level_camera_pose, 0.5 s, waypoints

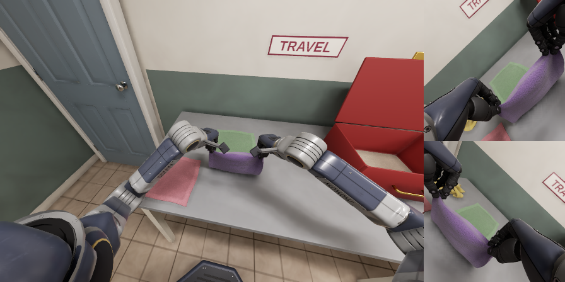R 194 426 380, -1 98 19, -7 -19 98, 0, tips 16 39 125, 22 53 126, 2 49 125, -12 47 122, -28 49 110. L 3 431 417, 7 98 17, -40 19 -90, 0, tips 15 -39 125, 22 -53 126, 4 -54 126, -13 -47 122, -28 -49 109. Base. Head 12 43. Camera 1405, 0 68 73, 100 0 0
R548607345499598519493481598000t500500500i500500500m500500500r500500500l500500500 L501608354507598517460519410000t500500500i500500500m500500500r500500500l500500500 B500500500 E500500

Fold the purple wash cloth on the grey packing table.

R547615337499599514493486599000t504538480i497476489m503491495r500501499 L499616346505599512459514410000t505461479i497523489m500513493
